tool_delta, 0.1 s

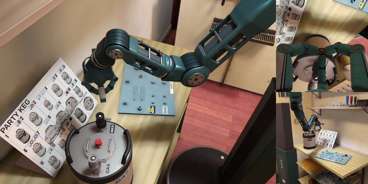R -122 619 558, 1 100 0, 95 0 -30, 15, tips 0 -17 137, 13 8 137, -13 8 137. Base. Camera 1705, 0 73 68, 100 0 0

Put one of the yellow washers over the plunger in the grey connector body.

R443507475500500489485t500503498i496496496m504496497 B500500500
